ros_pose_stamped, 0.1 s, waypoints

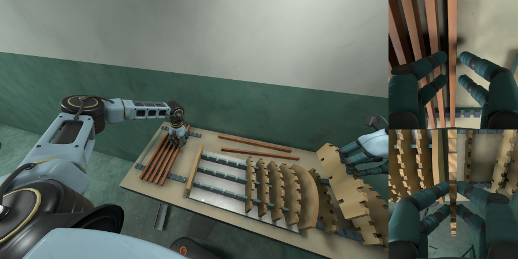R 501 -315 270, 0 -1 -100, 13 -99 1, 2, tips 19 -9 130, 19 9 130, -19 9 130, -19 -9 130. L 517 302 59, 0 -1 -100, 13 -99 1, 15, tips 19 15 131, 19 -16 131, -19 -16 131, -19 16 131. Base. Camera 129 33 620, 65 29 -70, 41 -91 0
right_pose: {position: {x: 0.5007, y: -0.3146, z: 0.2704}, orientation: {x: 0.998, y: 0.065, z: 0.001, w: 0.004}}
right_gripper: {position: 0.0024}
right_thumb: {thumb_x: 0.0187, thumb_y: -0.0095, thumb_z: 0.1297}
right_index: {index_x: 0.0186, index_y: 0.0091, index_z: 0.1304}
right_middle: {middle_x: -0.0186, middle_y: 0.0092, middle_z: 0.1303}
right_ring: {ring_x: -0.0186, ring_y: -0.0094, ring_z: 0.1301}
left_pose: {position: {x: 0.5173, y: 0.3015, z: 0.0590}, orientation: {x: 0.998, y: 0.064, z: -0.001, w: 0.003}}
left_gripper: {position: 0.0150}
left_thumb: {thumb_x: 0.0186, thumb_y: 0.0155, thumb_z: 0.1310}
left_index: {index_x: 0.0186, index_y: -0.0157, index_z: 0.1309}
left_middle: {middle_x: -0.0186, middle_y: -0.0158, middle_z: 0.1311}
left_ring: {ring_x: -0.0186, ring_y: 0.0155, ring_z: 0.1306}
base: {forward: 0.0000, left: 0.0000, turn_left: 0.000}

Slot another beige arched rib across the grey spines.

right_pose: {position: {x: 0.4824, y: -0.2182, z: 0.2826}, orientation: {x: 0.998, y: 0.068, z: 0.001, w: 0.001}}
right_gripper: {position: 0.0000}
right_thumb: {thumb_x: 0.0187, thumb_y: 0.0114, thumb_z: 0.1184}
right_index: {index_x: 0.0186, index_y: -0.0231, index_z: 0.1088}
right_middle: {middle_x: -0.0186, middle_y: -0.0221, middle_z: 0.1097}
right_ring: {ring_x: -0.0186, ring_y: 0.0215, ring_z: 0.1089}
left_pose: {position: {x: 0.5175, y: 0.3020, z: 0.0596}, orientation: {x: 0.998, y: 0.067, z: 0.002, w: 0.003}}
left_gripper: {position: 0.0142}
left_thumb: {thumb_x: 0.0186, thumb_y: 0.0145, thumb_z: 0.1300}
left_index: {index_x: 0.0186, index_y: -0.0158, index_z: 0.1308}
left_middle: {middle_x: -0.0186, middle_y: -0.0159, middle_z: 0.1311}
left_ring: {ring_x: -0.0186, ring_y: 0.0156, ring_z: 0.1305}
base: {forward: -0.0002, left: -0.0001, turn_left: 0.000}
